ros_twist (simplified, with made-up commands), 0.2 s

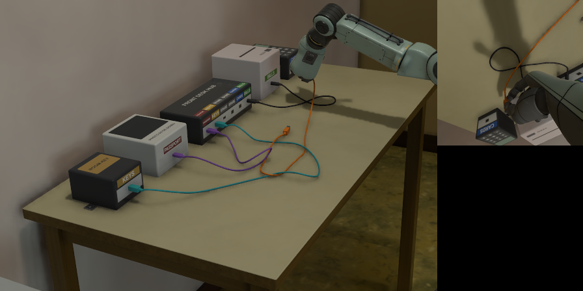R 618 -333 96, 28 -92 -29, 32 37 -87, 0, tips 26 62 142, 28 86 152, 7 49 77, -13 45 71. Base. Camera 340 1756 805, 24 -88 -42, -97 -24 -5

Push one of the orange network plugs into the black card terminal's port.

twist: {linear: {x: 0.001, y: -0.157, z: -0.026}, angular: {x: -0.25, y: 0.51, z: 0.44}}
gripper: {position: 0.000}
thumb: {thumb_x: 0.000, thumb_y: 0.000, thumb_z: 0.000}
index: {index_x: 0.000, index_y: 0.000, index_z: 0.000}
middle: {middle_x: 0.000, middle_y: 0.000, middle_z: 0.000}
ring: {ring_x: 0.000, ring_y: 0.000, ring_z: 0.000}
cmd_vel: {linear: {x: 0.000, y: 0.000}, angular: {z: 0.00}}
